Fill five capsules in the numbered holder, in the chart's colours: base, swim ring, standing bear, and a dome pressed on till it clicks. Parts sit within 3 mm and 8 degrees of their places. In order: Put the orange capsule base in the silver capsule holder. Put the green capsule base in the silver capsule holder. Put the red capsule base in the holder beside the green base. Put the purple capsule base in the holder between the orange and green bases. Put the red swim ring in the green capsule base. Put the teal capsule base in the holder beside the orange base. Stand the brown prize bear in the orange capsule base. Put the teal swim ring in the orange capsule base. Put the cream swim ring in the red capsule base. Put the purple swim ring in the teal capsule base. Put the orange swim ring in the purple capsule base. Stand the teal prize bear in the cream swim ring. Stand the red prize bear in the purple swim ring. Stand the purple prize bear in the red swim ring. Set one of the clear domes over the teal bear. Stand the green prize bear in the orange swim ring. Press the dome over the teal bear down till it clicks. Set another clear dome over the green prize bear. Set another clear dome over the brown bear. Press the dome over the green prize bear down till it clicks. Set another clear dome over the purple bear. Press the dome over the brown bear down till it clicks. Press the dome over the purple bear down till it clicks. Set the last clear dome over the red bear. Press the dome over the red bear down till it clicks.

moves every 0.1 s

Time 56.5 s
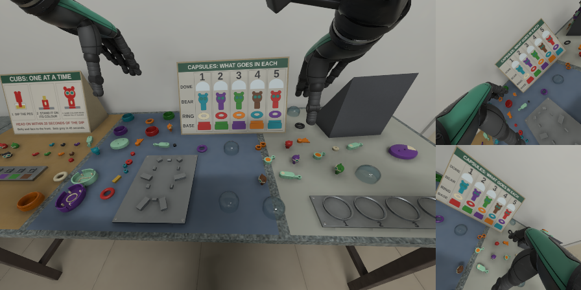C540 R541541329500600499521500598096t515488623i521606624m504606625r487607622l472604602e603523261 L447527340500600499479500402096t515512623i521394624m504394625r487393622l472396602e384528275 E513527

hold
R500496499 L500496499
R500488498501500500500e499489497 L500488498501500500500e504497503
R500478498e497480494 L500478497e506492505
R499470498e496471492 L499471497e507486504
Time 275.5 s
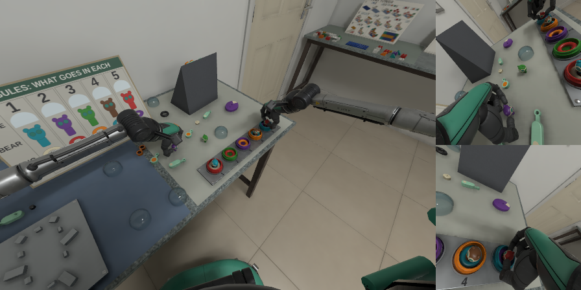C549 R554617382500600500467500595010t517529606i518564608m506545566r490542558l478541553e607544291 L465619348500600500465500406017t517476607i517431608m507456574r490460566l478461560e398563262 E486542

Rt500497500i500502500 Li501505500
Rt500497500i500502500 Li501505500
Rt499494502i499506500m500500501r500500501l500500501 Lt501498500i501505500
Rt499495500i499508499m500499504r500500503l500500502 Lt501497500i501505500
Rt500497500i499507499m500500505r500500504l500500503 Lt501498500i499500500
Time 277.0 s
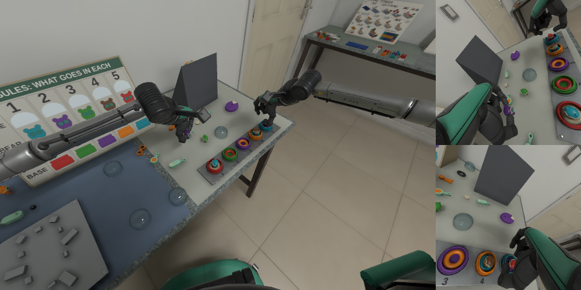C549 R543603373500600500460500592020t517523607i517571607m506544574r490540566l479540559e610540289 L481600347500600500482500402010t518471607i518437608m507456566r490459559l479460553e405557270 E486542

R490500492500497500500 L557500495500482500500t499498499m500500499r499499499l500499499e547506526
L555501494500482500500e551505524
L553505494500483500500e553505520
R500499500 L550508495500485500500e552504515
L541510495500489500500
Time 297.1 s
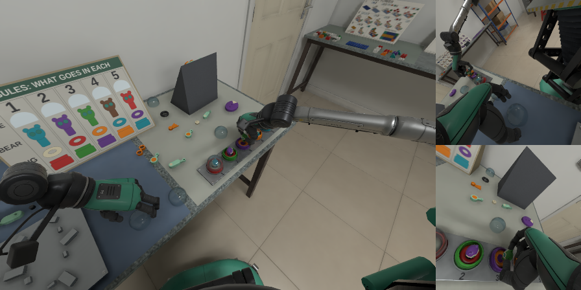C549 R527613356500600500459500591010t517529606i518563608m507544565r490541558l479541553e608544290 L452612286500600500403500475065t515493624i524413626m506413625r490460566l478461559e374546220 E486542

R500514500e498501502 L500518500
R500507500 L500509499
L500503499
hold
hold
hold
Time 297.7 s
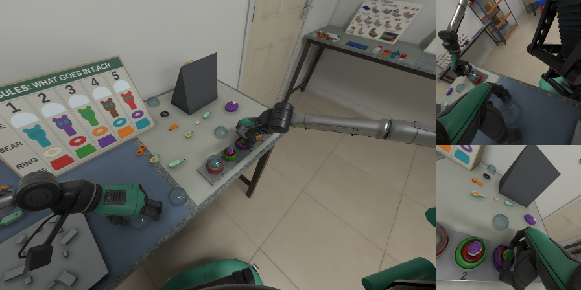C549 R527617356500600500459500591010t517529606i518563608m507544565r490541558l479541553e608544291 L452618286500600500403500475066t515494624i524413626m506413625r490460566l478461559e375548221 E486542

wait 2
Rt500501500i500497499 Lt500495500i500503500m500504500
Rt500501500i500499500 Lt500494500m500505500
Rt500499500i500501500 Li500503500m500505500
Rt500498500i500502500 Lt500495500i500504500m500505500
Rt500497500i500502500 Lt500496500i500504500m500505500
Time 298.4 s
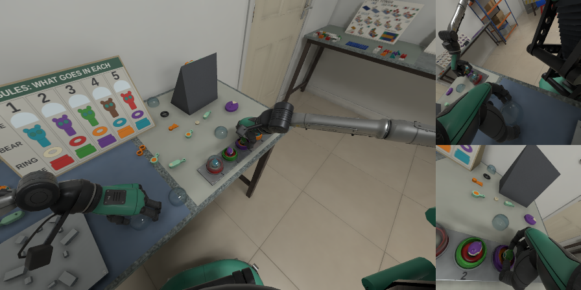C549 R527617356500600500459500591012t518528607i518565608m507544565r490541558l479541553e608544291 L452618286500600500403500475056t515488624i524416626m506418625r490460566l478461559e375548221 E486542

Rt500497500i500503500 Lt500496500i500504500m500505500
R500500500t499495500i499506500m500500503r500500502l500500502 Lt500496500i500504500m500505500
Rt499497500m500499506r500498503l500499502 Lt500501500i500505500m500500499
Rm500500506r500497504l501497503 Li500506500m500499500
Rm500500505r500498503l501498503 Lt500499500i500501500m500501500
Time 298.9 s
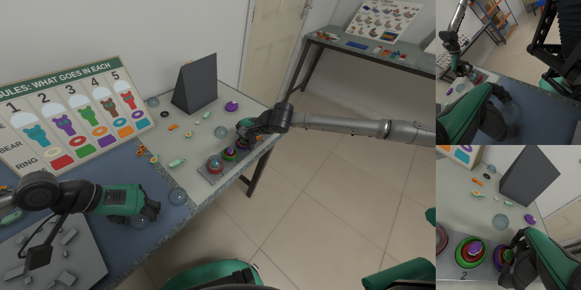C549 R527617356500600500459500591019t517523607i517571608m507543570r490540561l479540555e608544291 L452618286500600500403500475050t515487624i524422626m506421625r490460566l478461559e375548221 E486542

Rm500500504r500500502l500499503 Lt501493500i500501500m500504500r500500499l500500499
Rr500500502l500500502 Lt501490499i499501499m500505499r500500497l501500497
L500496500i499503499
Rr500500502l500500502 L500487500m500504499r500500497
L500475501t500494499r500500497l500500498
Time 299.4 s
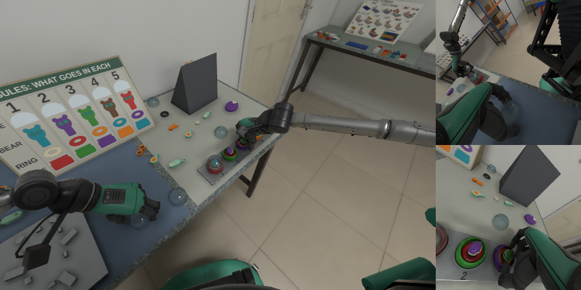C549 R527617356500600500459500591020t517523607i517571608m507543574r491539564l479538558e608544291 L452616286500600500403500475048t515485624i524422625m506422625r491460563l479461557e375547221 E486542

L499461505i500504500l500499498e498486501
R500496500r500501501l500501501 L497457509500498500500
R500488500 L496468513500492500500r499499498l500499498
R499476498 L496483515500486500500
R494463494 L496492515500482500500
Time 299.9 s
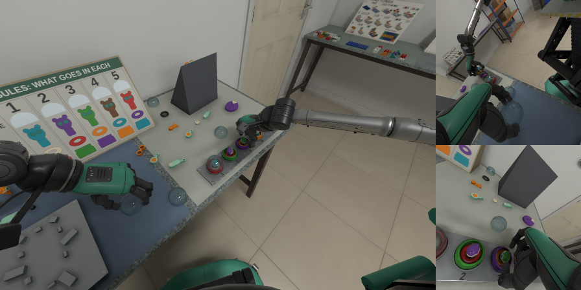C549 R527612355500600500459500591020t517523607i517571608m507543574r491540566l478539560e608543290 L451600291500600500406500466048t515485624i524422626m506423625r490459559l479460554e374542220 E486542

R486460486 L495496515500481500500t500493500r500499499l500499499
R474471474500498500500 L494498517500481500500
R464486465500496500500 L494499519500480500500
R459496462500496500500 L494499521501480500500
R459500462499496500500 L493500522501480500500
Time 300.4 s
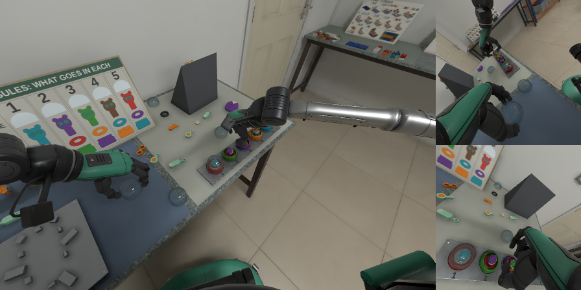C549 R514600342500600501455499589020t517523607i517571608m507543574r491540566l478539560e606542293 L448599300500600500423500436048t515485624i524422626m506423625r490458559l478459553e374543222 E486542

R460500461499496500500e477504520 L493500522500481500500
R460500461500496500500 L493500521500481500500
R459500461500496500500 L494499521501480500500
R459500460500496500500 L493499521501480500500
R459500461500496500500 L494499521500480500500
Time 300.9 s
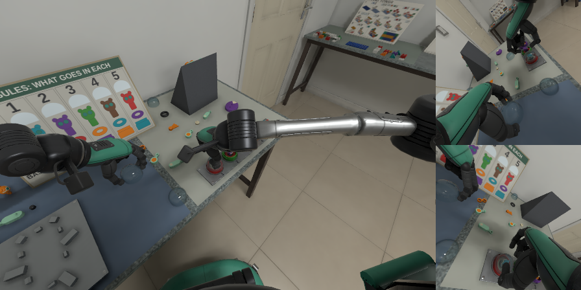C549 R493600323500600500449500586020t517523607i517571608m507543574r491540566l478539560e592546304 L444599311500600500449500414048t515485624i524422626m506423625r490458559l478459553e375545227 E486542

R460502461500496500500 L493500521500480500500
R461506462499496500500 L493500521500480500500
R465509466499497500500 L494500521501481500500e505503517
R473510475500498500500 L494499521501481500500
R483508483 L494499521500480501500
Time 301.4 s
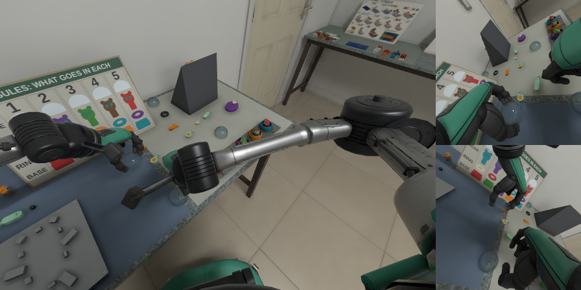C549 R475604305500600500445500583020t517523607i517571608m507543574r491540566l479539560e571552311 L441599322500600500482500402048t515485624i524422626m506423625r490458559l478459553e377547235 E486542

R493504492 L494500521500480500500
L494500521500481500500
L494499520500481500500
L495499518500483501500
L496499514500487501500
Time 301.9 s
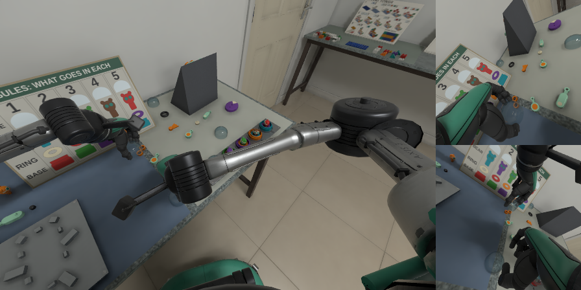C549 R473605303500600500444500583020t517523607i517571608m507543574r491540566l479539560e568553311 L438599332500600500515500401048t515485624i524422626m506423625r490458559l478459553e382551245 E486542

L497500510501491500500
hold
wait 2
L500499500
hold
Rt501499503i500502504m500500503
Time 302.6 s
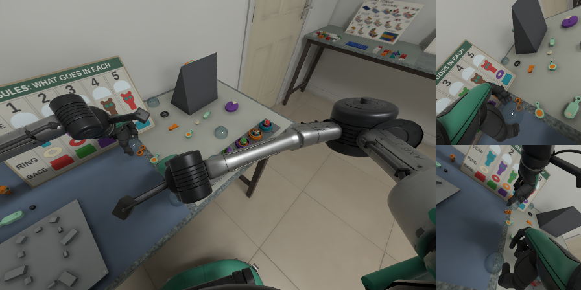C549 R473605303500600500444500583020t517523607i517571608m507543574r491540566l479539560e568553311 L437599335500600500523500403048t515485624i524422626m506423625r490458559l478459553e383552248 E486542

Rt501492511i500511513m499503518
Rt500479517i501524517m498517539
Rt500470513i504527512m499548546
Rt499473506i505519504m501559533
Rt498484500i506509499m502541513
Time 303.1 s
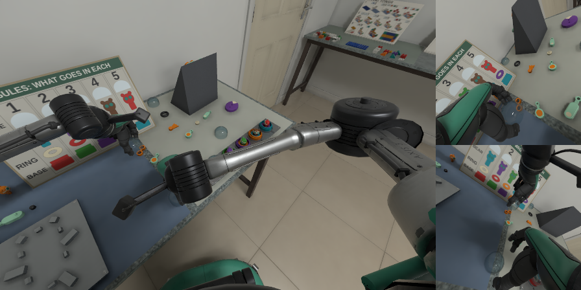C549 R473605303500600500444500583083t517494624i520601626m505583625r491540566l479539560e568553311 L437599335500600500523500403048t515485624i524422626m506423625r490458559l478459553e383552248 E486542

Ri504505499m501523501
hold
Rt500501500i501498500m500499499
R500502500t500507501i500489501m500490499
R500504499t500512501i500485501m500489500
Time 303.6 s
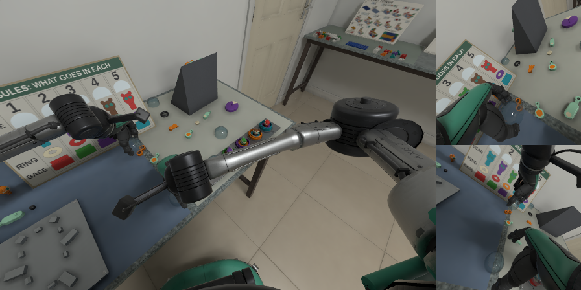C549 R473605303500600500444500583095t516490624i524601625m506600625r491540566l479539560e568553311 L437599335500600500523500403048t515485624i524422626m506423625r490458559l478459553e383552248 E486542

R500505499t499515501i500487500m500488500
R499505499t499504500i500500501m500498500
R499506499t500507501i500498501m500495500r499500499l500500499
R500507498t500504500i500497500m500497500r499500500
R500514498i500498499m500497500
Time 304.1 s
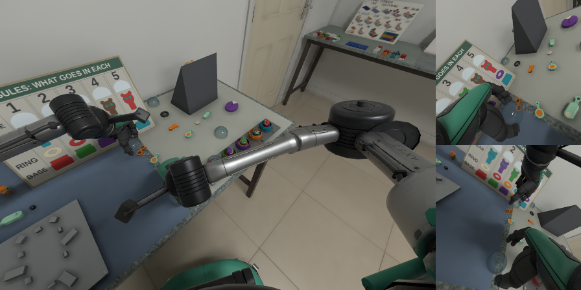C549 R473608303500600500444500583071t515504625i524590626m506590625r490540565l478539559e568555311 L437599335500600500523500403048t515485624i524422626m506423625r490458559l478459553e383552248 E486542

R500523499t500508500i500498500m500497500r500501498l501500498
R500525499t500499500i500501500m500499500r500500501l501500500
R501520499t500501500i500499500m500498500r500500501
R500511500t500506500i500496500m500496500r500500499l500500499
R500504500t500499500i500499500m501500500r500500501l500500501
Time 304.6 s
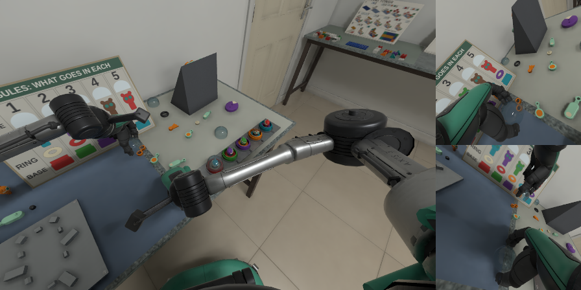C549 R473618302500600500444500583064t515508625i524588626m506586625r490540566l479539559e568559309 L437599335500600500523500403048t515485624i524422626m506423625r490458559l478459553e383552248 E486542

Rm500501500
Rm500502500r500500501
Rt500500499m500498500
Rt500503500i500497500m500495500
Rt500504500
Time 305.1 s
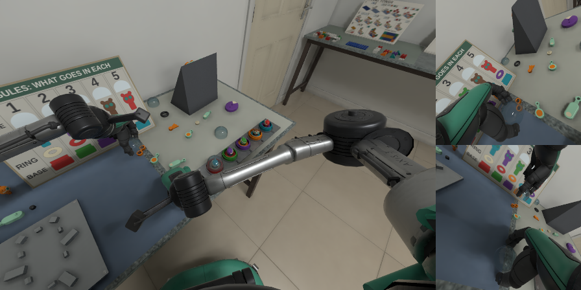C549 R473618302500600500444500583063t515508624i524587626m506585625r490540566l479539560e568559309 L437599335500600500523500403048t515485624i524422626m506423625r490458559l478459553e383552248 E486542

Rt500505500m500495500
Ri500497500m500495500
Rt500503500i500497500m500495500
Rt500504500i500496500m500495500
Rt500504500i500496500m500495500
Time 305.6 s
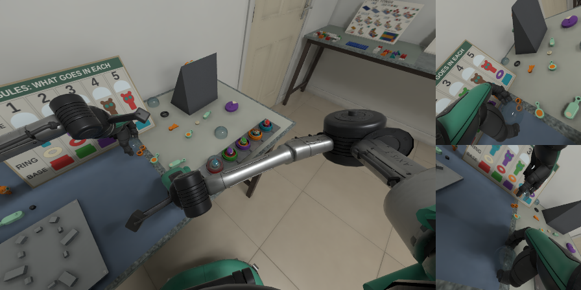C549 R473618302500600500444500583052t515513625i524582626m506578625r490540566l479539560e568559309 L437599335500600500523500403048t515485624i524422626m506423625r490458559l478459553e383552248 E486542

Rt500499500i500496500m500500499
Ri500495500m500501500
Ri500494500
Ri500494499
Rt500503500i500498500m500499500
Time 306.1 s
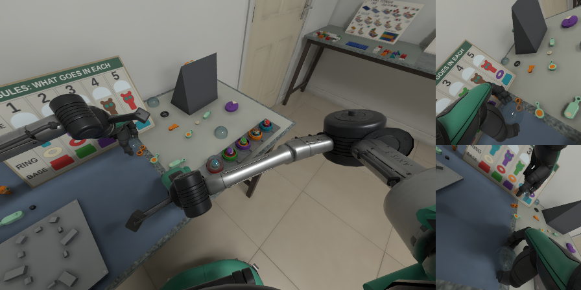C549 R473618302500600500444500583051t515511625i524576626m506579626r490540566l479539560e568559309 L437599335500600500523500403048t515485624i524422626m506423625r490458559l478459553e383552248 E486542

Rt501509499i500498499m500497499r500500498l500500498
R500499500r500500497
R500491500i499496499m500497499l501500497
R500480500i499494500m500497500r500500497
R502465505t500506500r500500497l501501498
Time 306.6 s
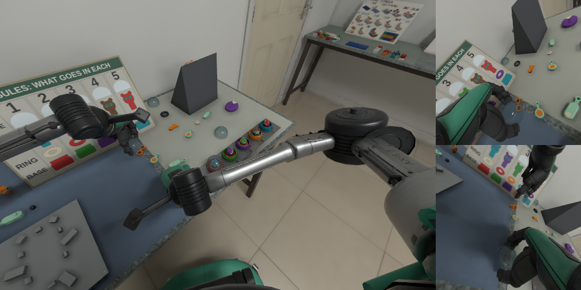C549 R473614302500600500444500583048t515514624i524576625m506577625r490540563l479539557e568557310 L437599335500600500523500403048t515485624i524422626m506423625r490458559l478459553e383552248 E486542

R503455511l500500498
R507461527i500495499r500500497l500500498
R512477543i500496499r500501498l500500498
R515491555
R516497558
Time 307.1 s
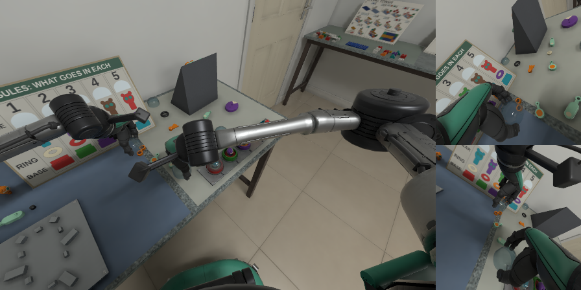C549 R477600318500600500444500583048t515513625i524576626m506576625r490541559l479540554e576548311 L437599335500600501523500403048t515485624i524422626m506423625r490458559l478459553e383552248 E486542

R516499559r500501499l500501499
R516499558
R516499558
R515499558
R515500558
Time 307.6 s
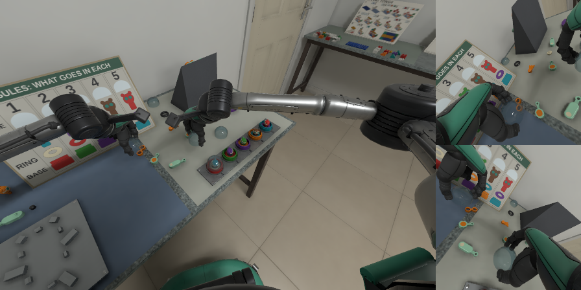C549 R485599348500600499444501583048t515513625i524576626m506576625r490541559l478541553e582544309 L437599335500600501523500403048t515485624i524422626m506423625r490458559l478459553e383552248 E486542

R515500556
R513499546
R510499534
R505499519
hold
